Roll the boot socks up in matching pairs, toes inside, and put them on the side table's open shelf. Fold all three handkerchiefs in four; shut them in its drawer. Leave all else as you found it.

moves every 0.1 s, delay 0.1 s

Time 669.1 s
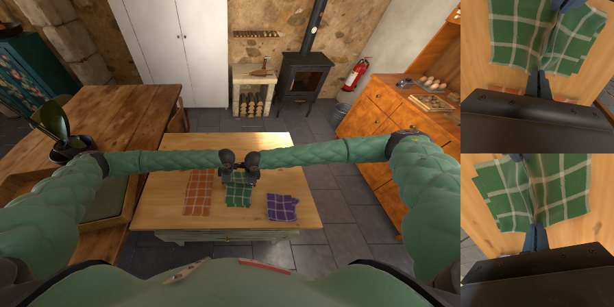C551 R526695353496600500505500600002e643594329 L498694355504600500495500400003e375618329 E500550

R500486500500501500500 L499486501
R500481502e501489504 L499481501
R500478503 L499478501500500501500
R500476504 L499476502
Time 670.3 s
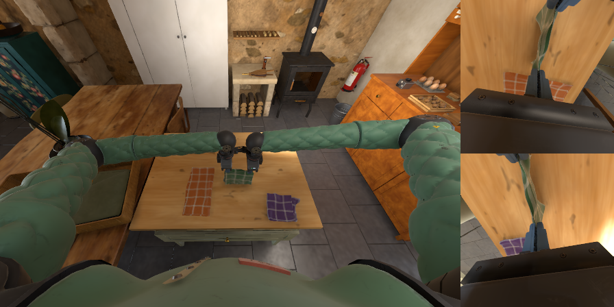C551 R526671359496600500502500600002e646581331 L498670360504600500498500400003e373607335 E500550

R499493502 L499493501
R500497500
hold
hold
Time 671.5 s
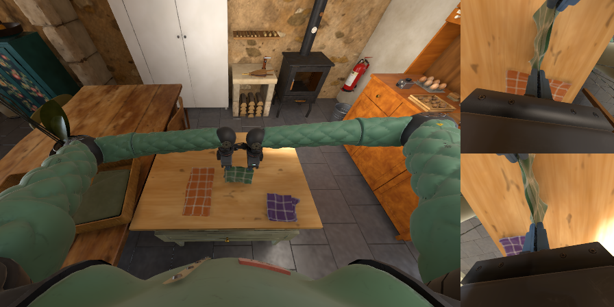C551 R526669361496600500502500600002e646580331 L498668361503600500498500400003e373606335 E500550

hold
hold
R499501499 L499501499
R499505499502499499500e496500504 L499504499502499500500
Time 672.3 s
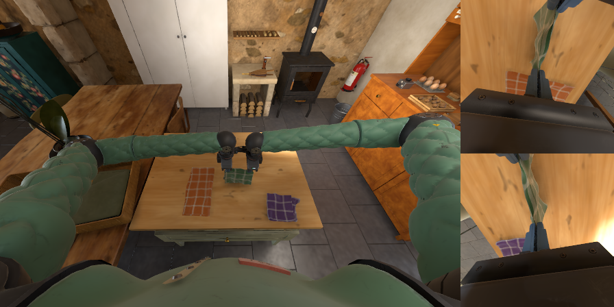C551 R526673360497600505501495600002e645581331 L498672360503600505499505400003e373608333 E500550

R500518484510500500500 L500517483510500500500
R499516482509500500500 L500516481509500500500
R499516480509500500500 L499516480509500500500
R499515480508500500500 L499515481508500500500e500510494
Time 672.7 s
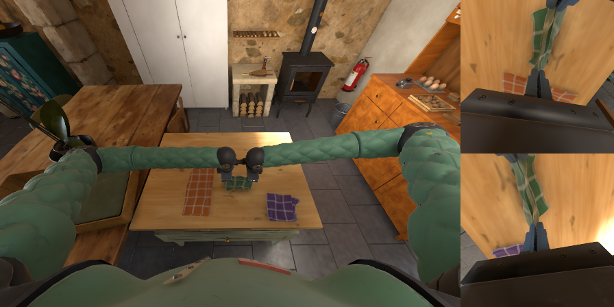C551 R526682353497598520500480598002e646590328 L498680353503598520499521402003e372615329 E500550

R500515480508500500500 L499515480507500500500
R500514480507500500500e498515495 L500514479507500500500
R500514479507500500500e497515495 L500515479507500500500
R499514479507500500500e497516495 L499515479507500500500
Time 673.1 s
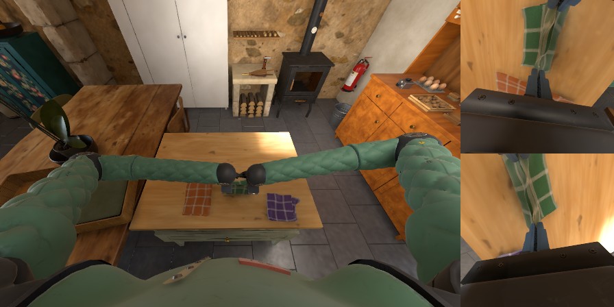C551 R526688346497595530501470595002e647595326 L498686346504595530499530405003e372619327 E500550

R499515478506500500500 L499514478507500500500
R500514478506500499500 L499514477506500500500
R500514478506500500500 L500514478505500500500
R500514478505500500500 L500514478505500500500
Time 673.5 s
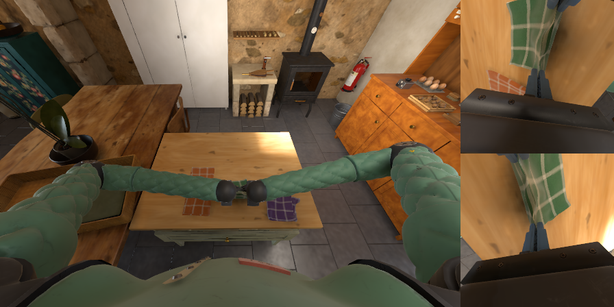C551 R526695336497592540500460592002e646605322 L498694336504592539499539408003e372627321 E500550

R500513478505500500500 L500514478505500500500
R499512478505500500500e495515494 L499513478505500500500e503510492
R499512479504500500500 L499512479504500500500
R499510482503500500500 L499510482503500500500
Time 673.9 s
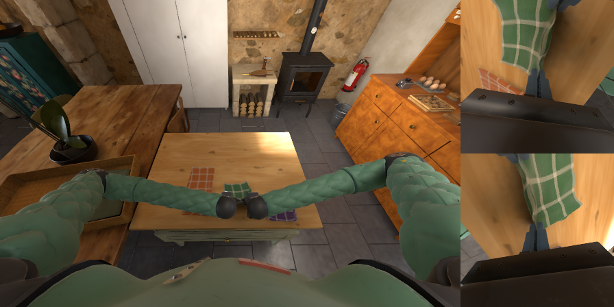C551 R526702327497589546500454589002e644613318 L498701327504589546499546411003e374633317 E500550

R500507487 L499507487502500500500
R500503493501500500500 L499503492502500500500
R500501496
hold
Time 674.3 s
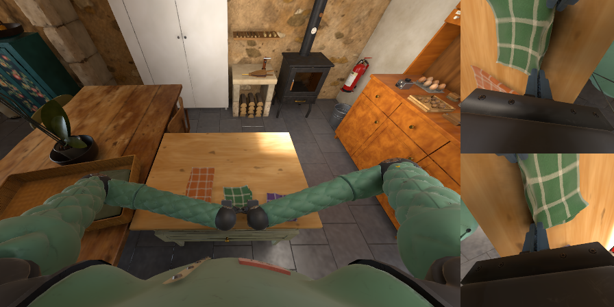C550 R526704323497588548500452588002e644615317 L498703322504588548500548412003e374635315 E500550

L500499499
hold
R499499499501500499511 L499499499500500500510
R499499500 L499498500
R499498501500500500523 L499498502500500500520
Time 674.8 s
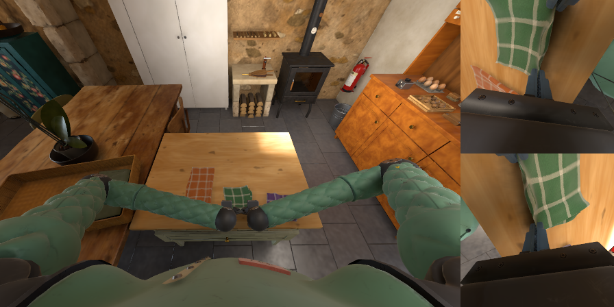C550 R526705323497587548500452587002e644616317 L498704322504587548500548412006e374635315 E500550

R500497502 L500497502
R500497502 L500497502
hold
R499498500
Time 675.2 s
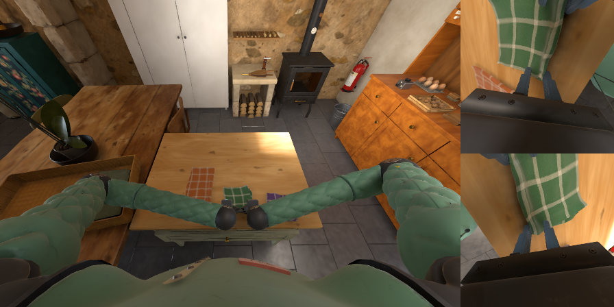C550 R526704324497587548500452588025e644615317 L498703323504588548500548412026e374635316 E500550

R499497498 L499497499
R500494497 L499494497
R500491495 L499491495
R500489493 L499489493
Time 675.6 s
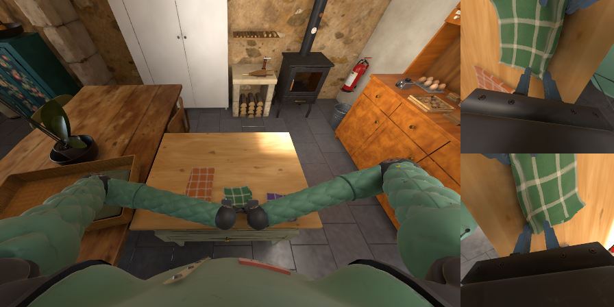C551 R526703323497587548500452588025e644615317 L498701323504588548499548412026e374634316 E500550

R500487492e501495503 L499487492
R500485492e501494504 L499485491
R500484492e501495502 L499484491
R500483491e502495501 L499484491
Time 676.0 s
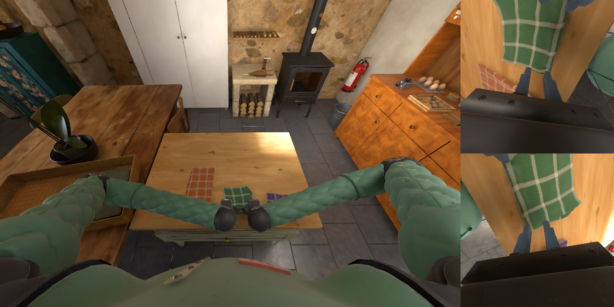C550 R526698321497587548500452588025e645613317 L498697320504588548500548412026e373634316 E500550

R500488493 L499489493
L500495496
hold
hold
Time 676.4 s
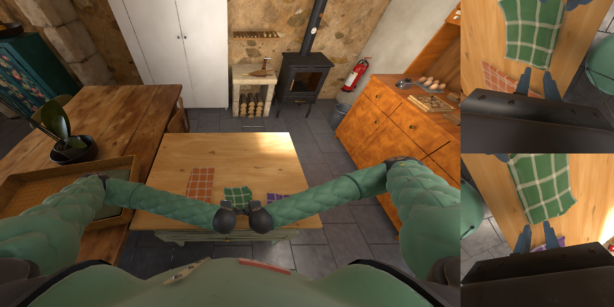C550 R526694318497587548500452588025e646613317 L498692318504588548500548412026e374634316 E500550

L499499499
R499498499 E491502
E471504
E441508
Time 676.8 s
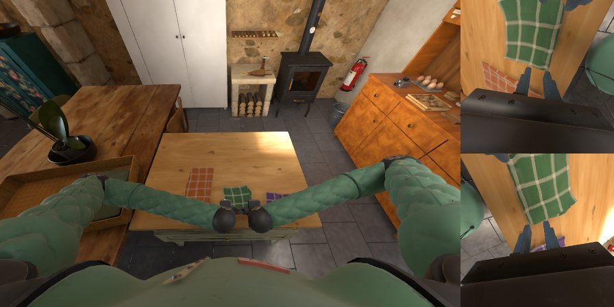C551 R523693319495587548497452587025e642612323 L494692318502588548503548412026e370634312 E498550

E409513
E381517
E359520
R500499499 E345522
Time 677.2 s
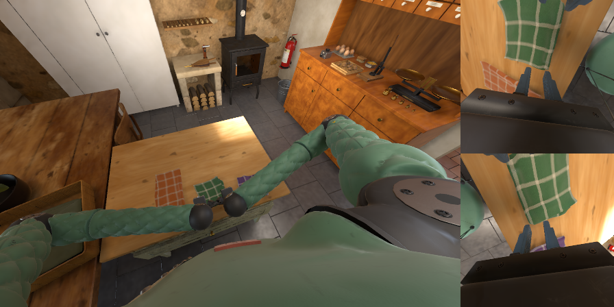C554 R481692320474587541459452577025e587611376 L456691307481588544541548422026e347632247 E472554

E340522
E345521
E359520
E381517
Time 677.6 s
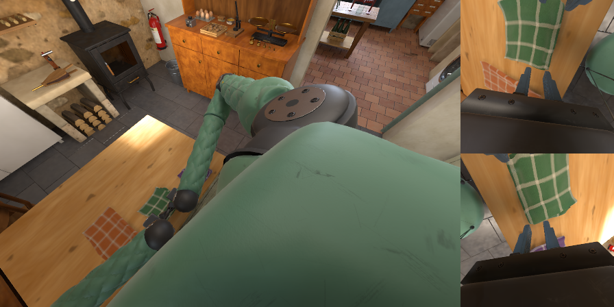C560 R428690290454587516420452535025e476609399 L418689263457588522580548465026e370631149 E433559

E409513
E442508
hold
hold
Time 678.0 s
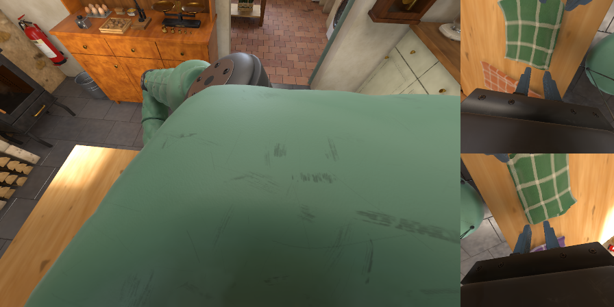C562 R414689265452587501413452508025e425609384 L412688237452588508587548492026e402630113 E415562

hold
hold
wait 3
E509499
E530497
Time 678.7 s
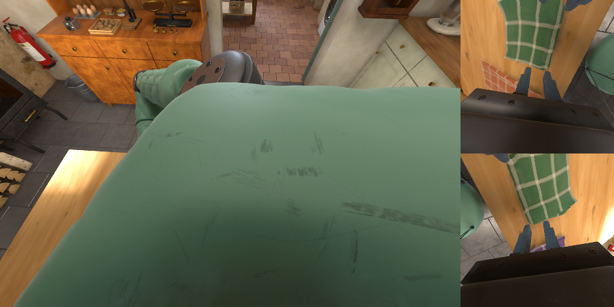C562 R413689264452587501413452507025e424609383 L412688236452588508587548492026e403630112 E414562

E559495
E591493
E619491
E641489
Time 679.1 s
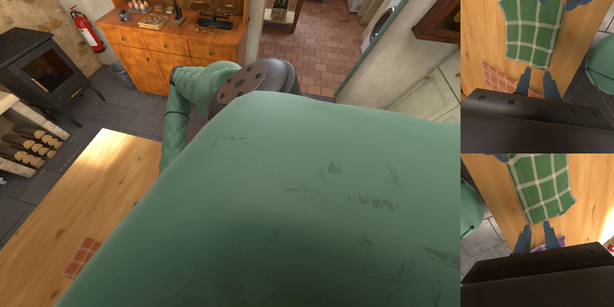C561 R429690290454587516420452535025e477609399 L418689264457588522580548465026e370630149 E433560

E656487
E660487
E657487
E643488
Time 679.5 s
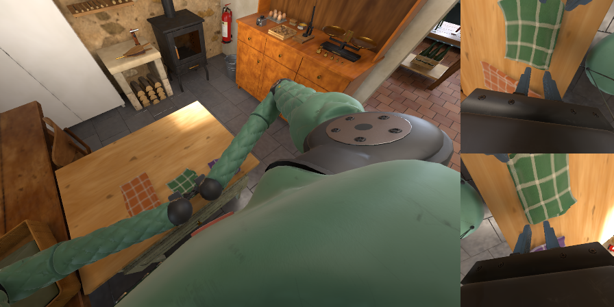C558 R473691319471587539453452574025e574610384 L450690304477588542547548426026e346631235 E467558

E621490
E592493
E559495
hold
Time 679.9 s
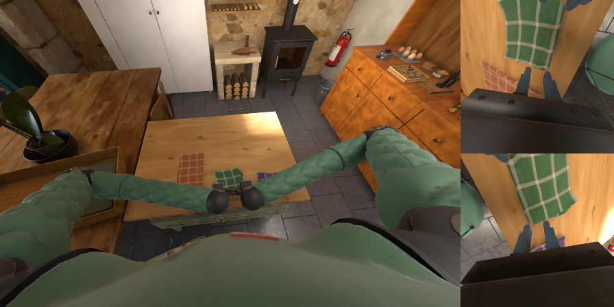C556 R523692320495587548497452587025e642611324 L494690319502588548503548412026e370632312 E498555

hold
hold
hold
hold
hold
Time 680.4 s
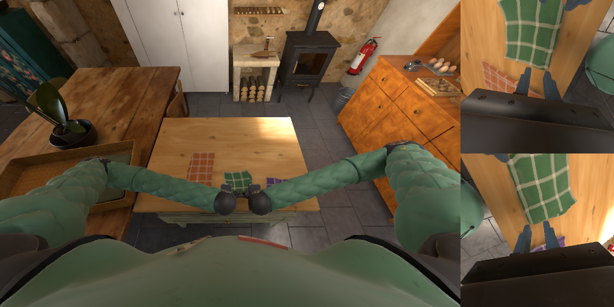C555 R526692319497587548501452588025e646611318 L498690319504588548499548412026e374632318 E500555

hold
B496500500
B488500500
B477500500
B466500500
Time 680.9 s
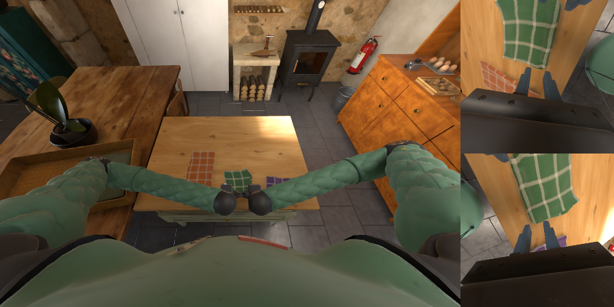C556 R526692318497588548501452588025e646611315 L498691317504588548499548412026e374632315 E500555

B457500500
B449500500
B441500500
B437500500
